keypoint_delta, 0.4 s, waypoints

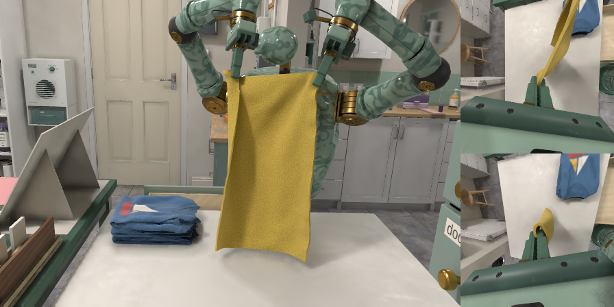R 14 72 1023, -12 93 -34, -25 31 92, 3. L 211 79 956, -39 88 -26, 16 34 93, 3. Base. Camera 1346, 1 26 96, 100 -3 0

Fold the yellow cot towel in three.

R500500500499501504501498496 L500500500500498496501501504 B500500500
